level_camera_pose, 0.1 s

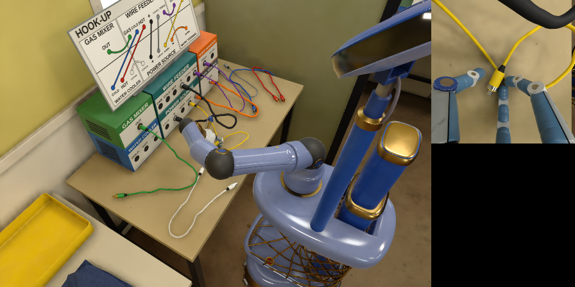R -38 1093 907, 43 85 31, 58 0 -81, 28, tips 0 -43 147, 10 6 146, -9 6 146. Base. Camera 1911, -3 76 64, 100 4 0
R491773477543585531558500419028t500500500i500500500m500500500 B500500500

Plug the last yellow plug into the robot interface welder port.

R490773477543585531558500419022t500510500i495497499m499501501
